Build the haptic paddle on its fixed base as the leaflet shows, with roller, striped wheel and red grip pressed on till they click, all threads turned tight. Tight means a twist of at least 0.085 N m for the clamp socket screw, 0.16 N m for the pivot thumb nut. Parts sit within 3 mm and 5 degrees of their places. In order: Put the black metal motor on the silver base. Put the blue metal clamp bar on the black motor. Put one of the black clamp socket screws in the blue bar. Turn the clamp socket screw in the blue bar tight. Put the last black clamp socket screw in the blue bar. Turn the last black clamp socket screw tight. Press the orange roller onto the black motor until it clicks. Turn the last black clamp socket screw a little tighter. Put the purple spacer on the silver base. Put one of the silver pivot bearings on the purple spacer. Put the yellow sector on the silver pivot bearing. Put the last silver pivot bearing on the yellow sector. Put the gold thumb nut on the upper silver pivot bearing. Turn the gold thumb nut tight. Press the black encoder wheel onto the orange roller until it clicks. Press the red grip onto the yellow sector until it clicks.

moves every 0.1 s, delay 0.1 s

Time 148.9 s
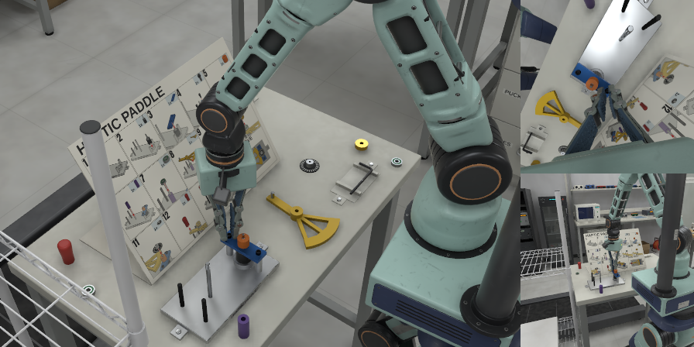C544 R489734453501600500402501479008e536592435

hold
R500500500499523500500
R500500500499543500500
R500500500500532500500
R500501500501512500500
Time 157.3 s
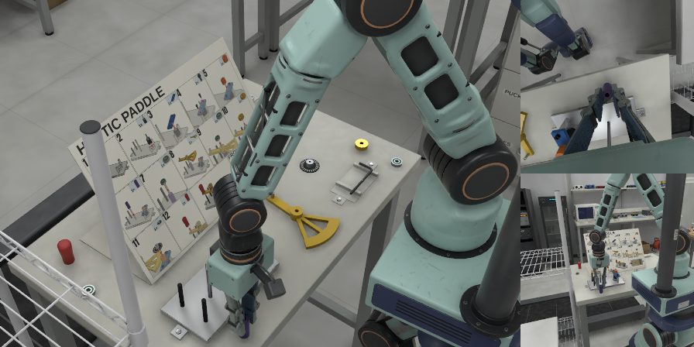C544 R496742410501600500440501420018e535594420

R492467510
R485461516
R479461522500500500500
R476464527
R476470528
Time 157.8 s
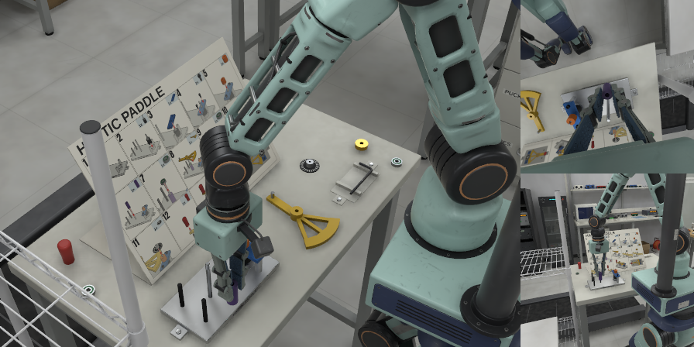C544 R490723417500600500441500420018e547587426

R479482524
R485495517
R491501509
hold
hold
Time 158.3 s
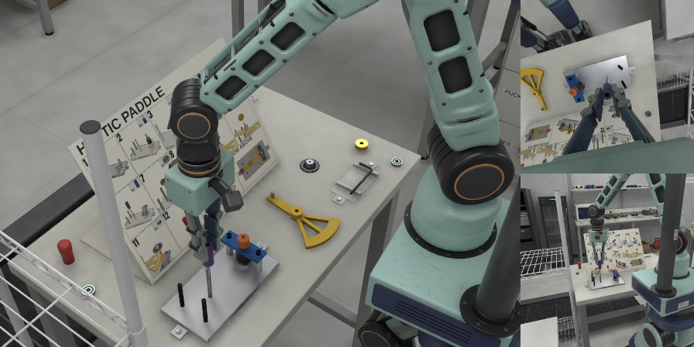C544 R480715428501600500440500420018e546587430

hold
R500504500
R500507500
R500506500
hold
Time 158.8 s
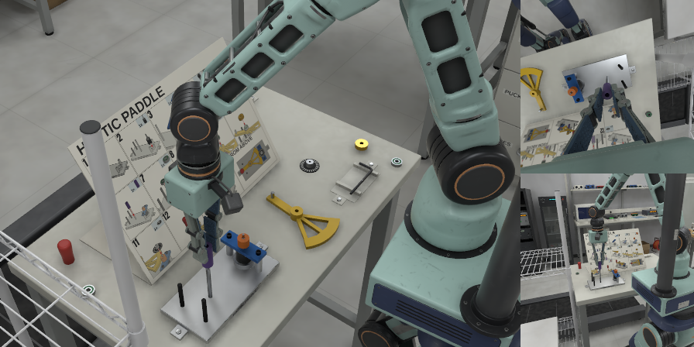C544 R480717428501600500441500420018e545588430

hold
hold
R500511500
R500522500
R500529500
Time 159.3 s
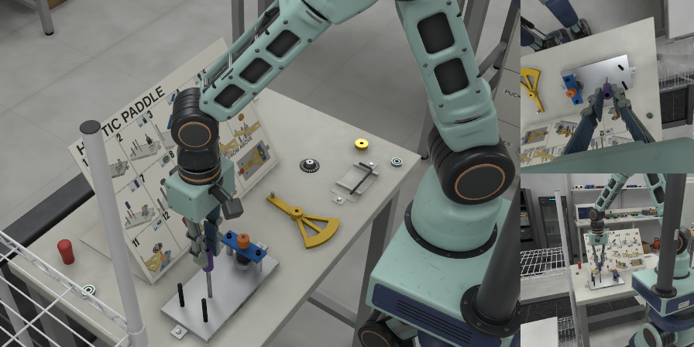C544 R480721428501600500441500420018e544588430

R500529500
R501531500
R500530500
R500523500
R500516500
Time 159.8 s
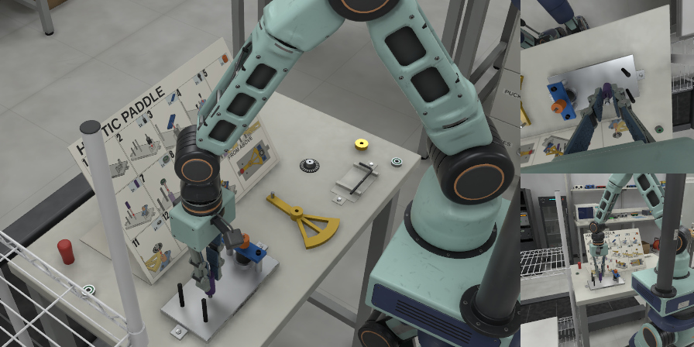C544 R480737428501600500441500420018e532595429

R500509500
R500503500
hold
hold
R500501500500500500513
hold
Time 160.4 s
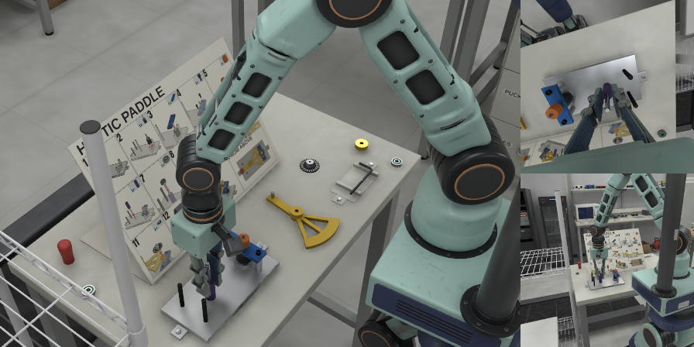C544 R480740428501600500441500420018e529597429

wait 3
R500500500
hold
hold
R500483500
R500465500
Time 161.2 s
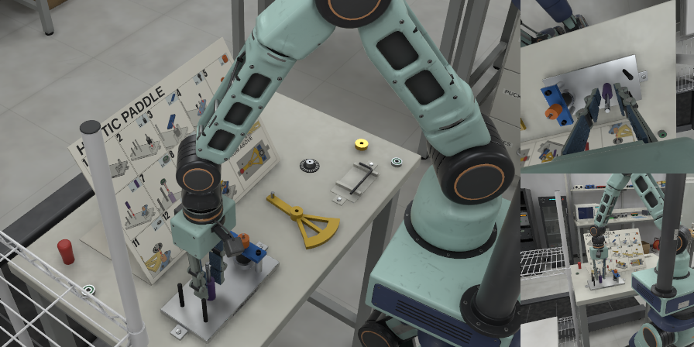C544 R480740428501600500441500420032e529597429

R500457500
R499459500
R491468499
R481480498500500500512
R467494497
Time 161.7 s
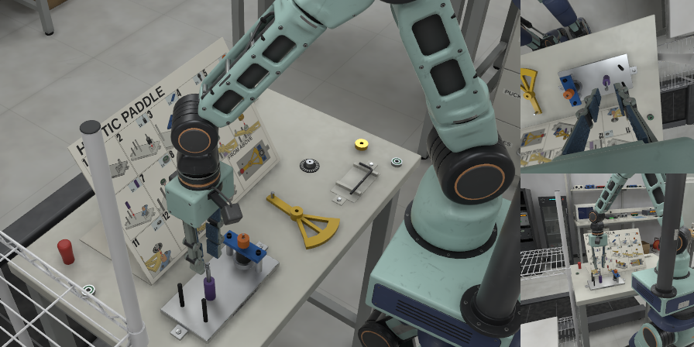C544 R479720428500600500441500420032e542589430

R456503496
R451509496
R451512497
R452515499
R452517501
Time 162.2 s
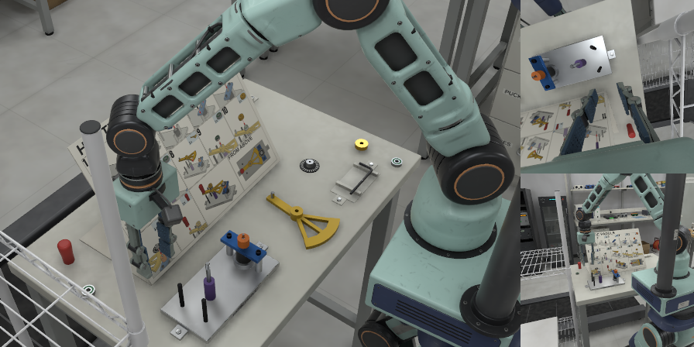C544 R456721426501600500441501420044e526599429

R454520506
R457523511
R459525513
R463526511500500501500
R475525507
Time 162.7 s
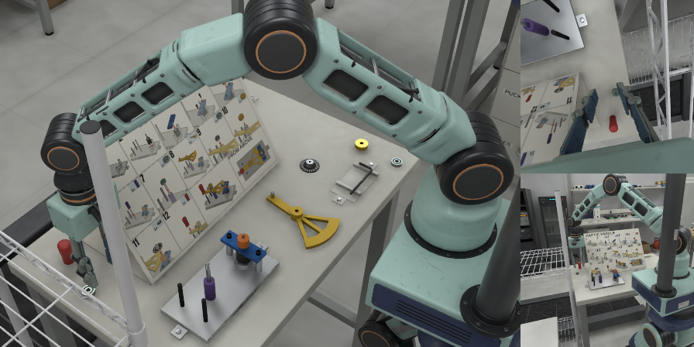C544 R432733431501600500440501420044e507618431

R487521503
R494511501
hold
R500500500
hold
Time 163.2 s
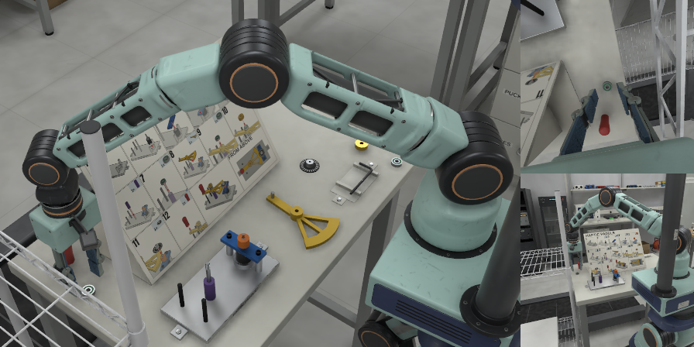C544 R424741433501600500441500420044e501628432

R500502500
R500509500
R501517500
R500517500
R500512500
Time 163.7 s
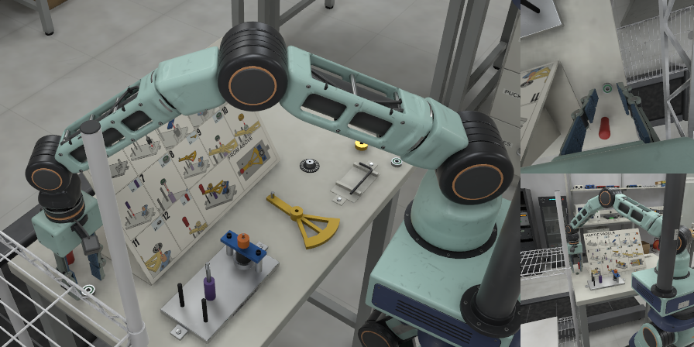C544 R425745433501600500441500420044e500630432

R500506500
hold
hold
R500500500500500500460
R500500500500500500460
R500500500500500500460
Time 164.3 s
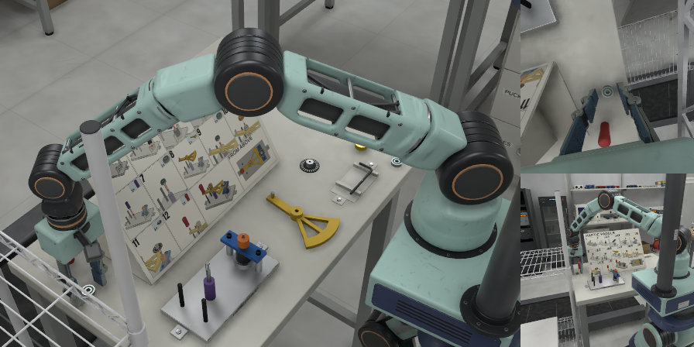C544 R425749433500600500441500420043e499632432

R500500500500500500463
hold
hold
hold
hold
